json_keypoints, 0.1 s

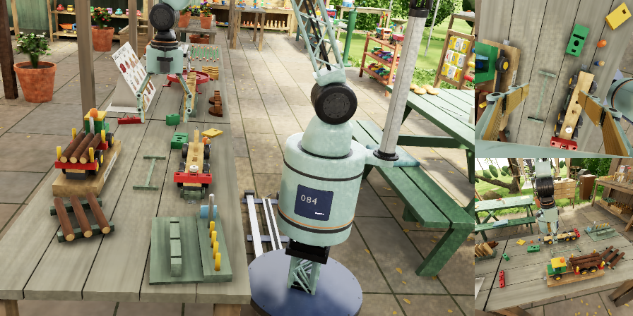R 200 -549 171, 3 2 -100, -48 88 0, 132. Base. Camera 1509 122 667, -88 -26 -40, -32 95 7
{"arm": {"points": [196.5, -550.9, 291.2, 236.3, -615.2, 171.0, 162.9, -482.2, 171.6]}, "base": [0.0, 0.0, 0.000]}

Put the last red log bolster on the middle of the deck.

{"arm": {"points": [159.4, -589.2, 279.3, 198.0, -655.2, 159.6, 122.3, -523.5, 158.9]}, "base": [0.0, 0.1, 0.000]}
